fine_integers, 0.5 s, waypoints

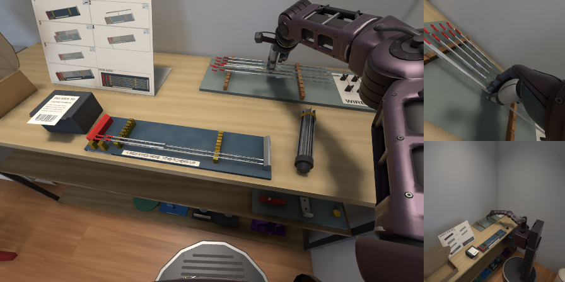R 706 -184 822, 0 0 -100, 98 -18 0, 1, tips 13 33 105, 20 46 105, 5 47 106, -8 34 53, -18 33 48. Base. Head 2 52. Camera 127 1 1147, 61 2 -79, 4 -100 0
70556,-18385,82174,24126,20099,-8,125,1276,3255,10489,1989,4612,10540,495,4667,10558,-794,3416,5303,-1774,3311,4772,0,0,0,354,9068

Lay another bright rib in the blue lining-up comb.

70600,-18399,84928,24132,20101,-19,24,1296,3659,10387,2001,4450,10490,486,4516,10489,-800,3425,5341,-1760,3309,4813,-23,-13,-1,354,9068
